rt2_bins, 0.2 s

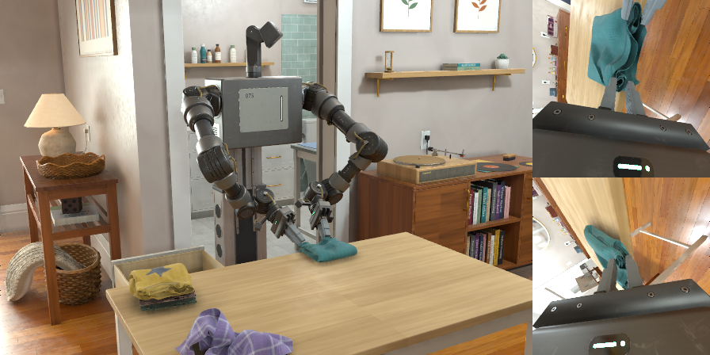R 493 -56 827, 80 26 -55, -57 0 -82, 17. L 491 52 827, 79 -27 -55, -57 1 -82, 17. Base. Camera 2081 -1016 1445, -87 45 -21, 47 88 -1

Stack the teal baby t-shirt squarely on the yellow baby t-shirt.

0 124 127 127 129 123 127 215 124 130 127 128 122 129 215 128 128 128
